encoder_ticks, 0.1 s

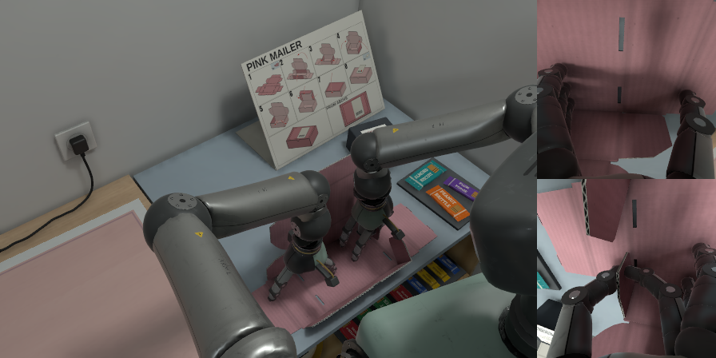R joints 89 20 -116 88 -74 -12 53, 549 -179 43, 11 -24 -96, -25 93 -26, 0, tips 0 -11 145, 23 80 144, 0 4 145, -23 78 145. L joints 81 12 -109 89 -69 -12 90, 498 30 18, 8 1 -100, -24 97 -1, 126, tips 0 75 145, 23 -75 146, 0 -75 146, -23 -74 147. Torso joints 778. Base. Camera -78 323 1059, 63 -24 -74, -35 -94 0
3056,2280,726,3051,1207,1912,2656,0,0,-11,145,23,80,144,0,4,145,-23,78,145,2975,2189,809,3058,1268,1907,3074,126,0,75,145,23,-75,146,0,-75,146,-23,-74,147,778,0,0,2048

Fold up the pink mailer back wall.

3045,2252,716,3016,1191,1919,2658,0,0,14,130,23,77,145,0,-29,123,-23,78,145,2965,2154,791,3018,1245,1904,3091,126,0,74,146,23,-52,152,0,-74,146,-23,-74,147,776,0,0,2048
